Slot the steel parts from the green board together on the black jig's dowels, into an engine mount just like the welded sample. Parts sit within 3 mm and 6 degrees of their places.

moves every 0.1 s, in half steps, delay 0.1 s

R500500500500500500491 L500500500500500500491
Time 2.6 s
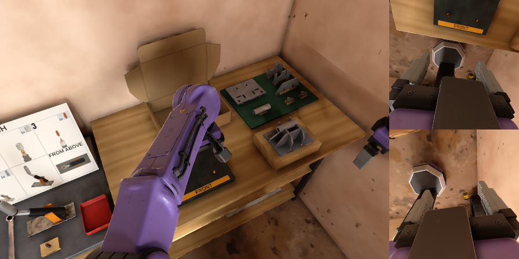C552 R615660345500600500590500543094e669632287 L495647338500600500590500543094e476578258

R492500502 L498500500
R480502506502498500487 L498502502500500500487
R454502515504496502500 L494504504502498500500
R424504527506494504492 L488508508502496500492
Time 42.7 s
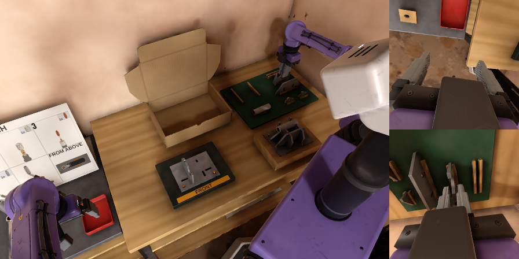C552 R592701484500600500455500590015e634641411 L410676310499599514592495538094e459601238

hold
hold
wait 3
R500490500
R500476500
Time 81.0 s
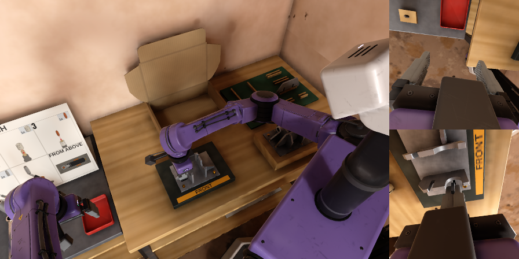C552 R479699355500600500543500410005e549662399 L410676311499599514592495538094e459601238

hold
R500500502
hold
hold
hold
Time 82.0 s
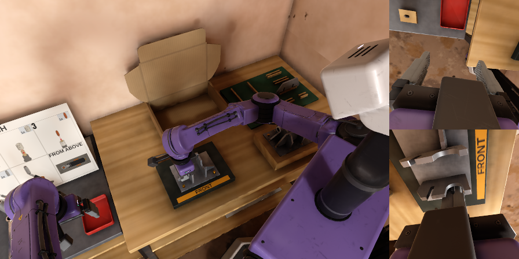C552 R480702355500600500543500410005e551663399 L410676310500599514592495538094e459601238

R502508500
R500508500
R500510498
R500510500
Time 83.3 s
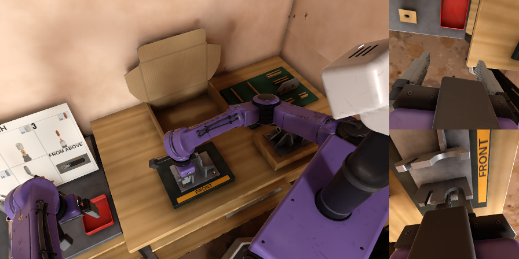C552 R481705356499600500542500409019e551665399 L410676310499599514592495538094e459601238

hold
R502488500
R502472500e496486502
R500444500e492464506
R500420500e488448506
R502404500500508498500e486430508
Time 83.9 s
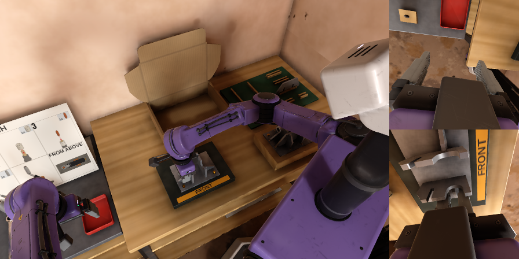C552 R481702356499600500542500409019e551663400 L410676310500599514592495538094e459601238

R506398504500518498503
R516404516500532498500
R530412528500542500506
R545432545500550500500
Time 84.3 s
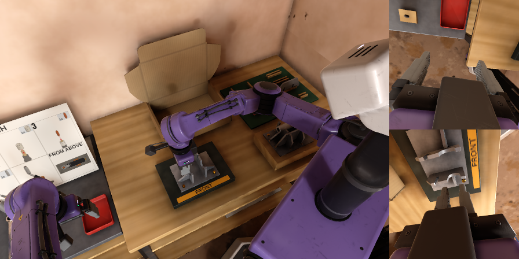C552 R481686356499600500536500407022e550652401 L410676310500599514592495538094e459601238

R557448557498552500503e563448549
R567468565498554500500e571464549
R571482569498554498500e581474549
R573494571500554498500e587482547
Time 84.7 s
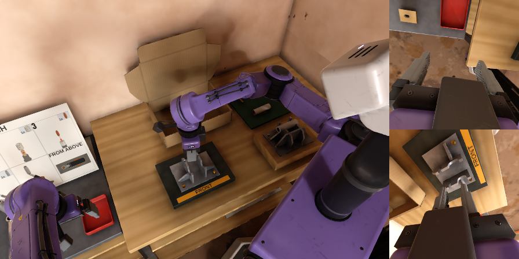C552 R489677364499600500509500400028e558642408 L410676310500599514592495538094e459601238

R573502571500554498500
R573506571500552498500
R573508571500552498500
R573510571500552498500
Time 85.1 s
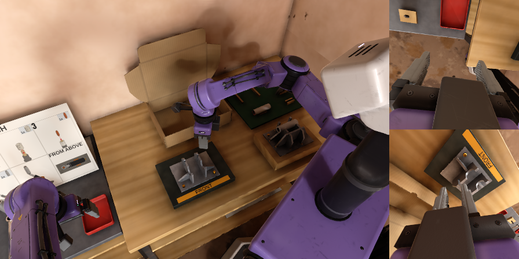C552 R500676375499600500480500402028e572639415 L410676310500599514592495538094e459600238

R573510571500554498500e594496521
R573508571500554500500e600500517
R573510571500554500500e596504511
R573508571500552500500e594502505
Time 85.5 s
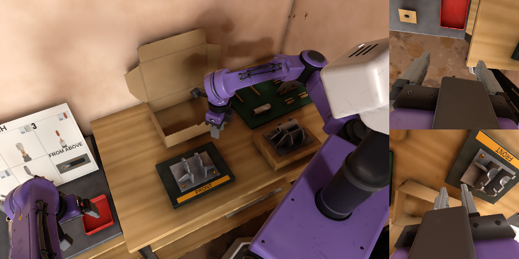C552 R511678386499600500453500412028e587638420 L410676310500599514592495538094e459601238

R573510571500552498500e592502501
R573508569500552498500e594504497
R573508569500554498500
R573510569500554498500
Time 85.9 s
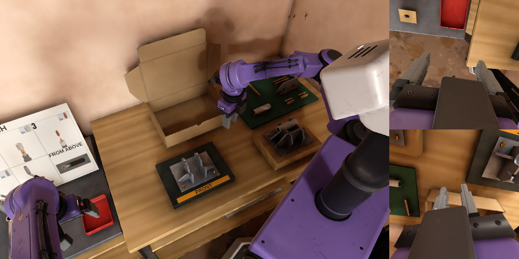C552 R521679396499600500433499426028e603639420 L410676310500599514592495538094e460601238

R573508571500552498500
R571508571500552498500
R571508571500552500500
R571508569500554500500
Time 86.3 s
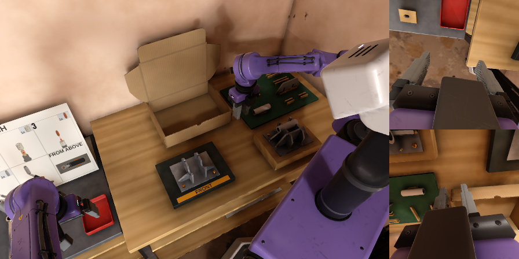C552 R534680408500600500413500451028e617639418 L410676310500599514592495538094e459601238

R573508569500554500500
R573508571500552498500
R573508571500552498500
R573508571500552498500
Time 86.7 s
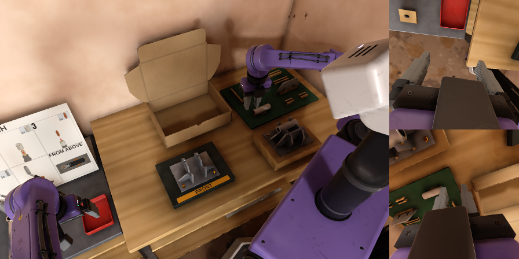C552 R545682419499600500402499479028e628640414 L410676310500599514592495538094e459601238

R571508569500552500500
R573510569500554500500
R573508569500552500500
R573508571500554498500
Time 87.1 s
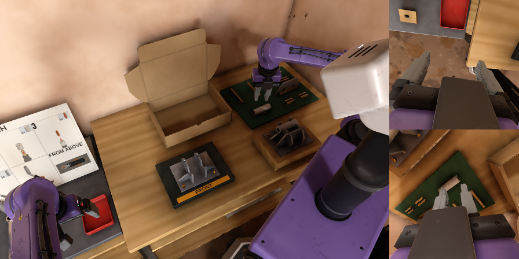C552 R557683430500600499400500507028e637641409 L410676310500599514592495538094e459601238

R571508571500552498500
R571508571500552498500
R571508571502552500500
R573508571502554500500
